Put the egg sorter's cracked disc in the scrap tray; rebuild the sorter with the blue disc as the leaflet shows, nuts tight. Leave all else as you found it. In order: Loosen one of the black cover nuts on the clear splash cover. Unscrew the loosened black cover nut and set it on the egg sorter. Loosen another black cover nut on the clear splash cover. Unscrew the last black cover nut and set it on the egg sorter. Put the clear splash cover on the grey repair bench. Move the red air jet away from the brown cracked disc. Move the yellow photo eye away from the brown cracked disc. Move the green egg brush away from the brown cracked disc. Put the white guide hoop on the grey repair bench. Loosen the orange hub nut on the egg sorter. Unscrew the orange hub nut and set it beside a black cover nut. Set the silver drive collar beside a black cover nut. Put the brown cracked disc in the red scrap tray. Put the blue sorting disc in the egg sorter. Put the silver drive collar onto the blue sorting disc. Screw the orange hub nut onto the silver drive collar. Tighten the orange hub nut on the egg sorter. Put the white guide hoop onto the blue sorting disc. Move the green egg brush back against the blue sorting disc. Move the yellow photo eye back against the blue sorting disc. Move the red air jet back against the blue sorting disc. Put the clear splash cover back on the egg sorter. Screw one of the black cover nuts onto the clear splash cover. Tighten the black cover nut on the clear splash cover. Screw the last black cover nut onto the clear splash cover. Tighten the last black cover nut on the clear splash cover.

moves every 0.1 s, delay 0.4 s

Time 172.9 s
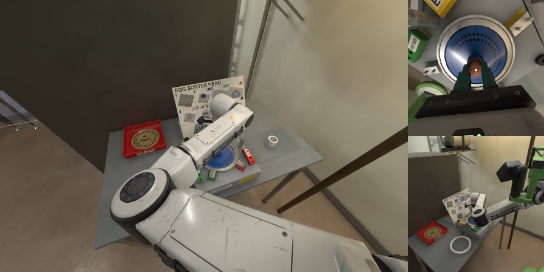C548 R517627344500600500535500594026e477563268

R500500500500561500500
R501500500500562500500
R501500500500562500500e499486505
R501500500500562500500
R501500500500562500500
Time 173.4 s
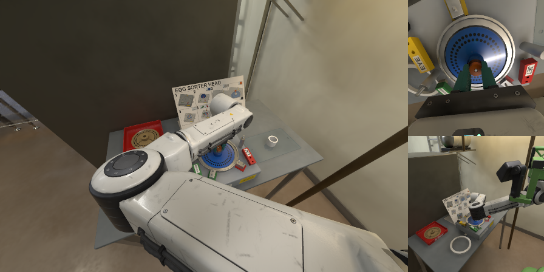C548 R517627344500600500600500509026e475552271

R501500500500561500500
R501500500500561500500
R501500500500562500500
R501500500500562500500
R501500500500562500500
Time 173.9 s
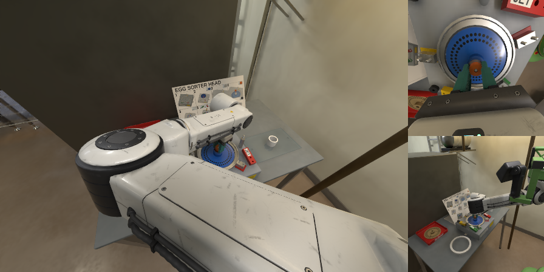C548 R517627344500600500551500414026e474543274

R501500500500562500500
R501500500500562500500
R501500500500561500500
R501500500500561500500
R501500500500562500500e501493503
